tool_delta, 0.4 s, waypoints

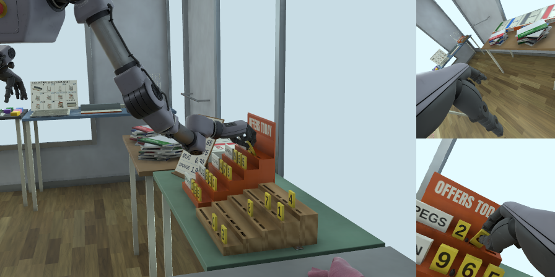R 141 342 1650, 56 76 33, 77 -62 13, 0, tips 15 39 123, 21 55 125, 5 54 124, -12 42 56, -28 40 50. L -837 201 2017, 0 100 0, -24 0 -97, 96, tips 15 12 123, 26 -105 124, 5 -106 125, -16 -106 122, -40 -102 103. Base. Camera 547, 0 19 98, 100 2 0

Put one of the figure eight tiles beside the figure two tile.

R498506507527496498499t507538478i498480490m500482490r500501500l500500501 L500500500 B500500500
